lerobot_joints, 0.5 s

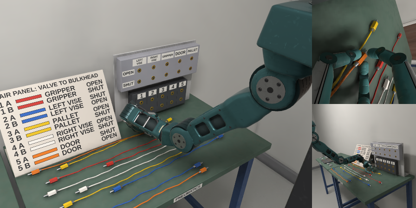R joints -17 34 54 -40 -61 155, 617 -21 19, 9 -83 -55, -83 -37 41, 16, tips 0 -15 151, 14 8 152, -16 9 151. Torso joints 706. Base. Camera -265 531 739, 74 -45 -50, -50 -86 5
{"j1.pos": -17.5, "j2.pos": 34.2, "j3.pos": 53.9, "j4.pos": -39.9, "j5.pos": -61.2, "j6.pos": 155.1, "grip.pos": 11, "thumb_x.pos": 0.0, "thumb_y.pos": -14.6, "thumb_z.pos": 151.2, "index_x.pos": 14.1, "index_y.pos": 8.1, "index_z.pos": 152.4, "middle_x.pos": -15.5, "middle_y.pos": 9.0, "middle_z.pos": 151.1, "t1.pos": 705.7, "forward.pos": 0.0, "left.pos": 0.0, "turn_left.pos": 0.0}

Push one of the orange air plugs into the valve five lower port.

{"j1.pos": -17.3, "j2.pos": 34.5, "j3.pos": 51.7, "j4.pos": -39.8, "j5.pos": -60.0, "j6.pos": 156.1, "grip.pos": 0, "thumb_x.pos": 0.0, "thumb_y.pos": 2.4, "thumb_z.pos": 142.0, "index_x.pos": -10.8, "index_y.pos": -6.5, "index_z.pos": 136.2, "middle_x.pos": 5.4, "middle_y.pos": -3.0, "middle_z.pos": 137.9, "t1.pos": 704.8, "forward.pos": 0.0, "left.pos": 0.0, "turn_left.pos": 0.0}
